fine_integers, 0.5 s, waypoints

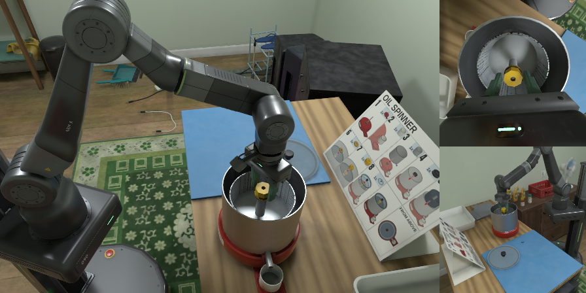R 591 171 1034, 0 0 -100, -84 54 0, 47. Base. Camera 649 -356 1688, -22 68 -70, 95 31 -1
59076,17097,103365,14980,-27598,40,4718,0,0,0

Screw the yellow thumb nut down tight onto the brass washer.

59132,17112,103357,26686,-16515,28,4717,-7,0,0
